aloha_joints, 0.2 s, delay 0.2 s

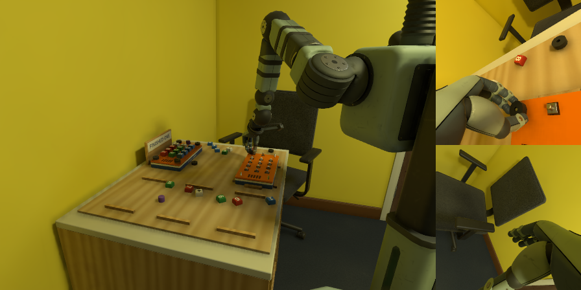R joints 143 53 50 130 66 11 -14, 460 -248 245, 0 0 -100, 100 -10 0, 81, tips 13 -10 103, 18 89 104, 3 90 105, -11 90 102. L joints 124 1 -1 119 2 33 6, 489 222 54, 1 -2 -100, -99 -11 -1, 16, tips 18 -25 104, 20 -56 106, 4 -51 104, -8 -34 50. Torso joints 709. Base. Camera -449 585 433, 92 -21 -33, -23 -97 0
[2.157, 0.017, -0.025, 2.070, 0.034, 0.571, 0.104, 0.19, 0.018, -0.025, 0.104, 0.020, -0.056, 0.106, 0.004, -0.051, 0.104, -0.008, -0.034, 0.050, 2.487, 0.926, 0.881, 2.267, 1.155, 0.184, -0.236, 1.00, 0.013, -0.010, 0.103, 0.018, 0.089, 0.104, 0.003, 0.090, 0.105, -0.011, 0.090, 0.102, 0.709, 0.000, 0.000, 0.000]

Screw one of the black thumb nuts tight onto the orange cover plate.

[2.152, 0.110, -0.132, 2.042, -0.295, 0.516, -0.379, 0.00, 0.013, -0.056, 0.089, 0.017, -0.036, 0.098, 0.005, -0.041, 0.099, -0.008, -0.034, 0.048, 2.488, 0.929, 0.880, 2.268, 1.155, 0.184, -0.238, 1.00, 0.013, -0.010, 0.103, 0.018, 0.089, 0.104, 0.003, 0.090, 0.105, -0.011, 0.090, 0.102, 0.709, 0.000, 0.000, 0.000]
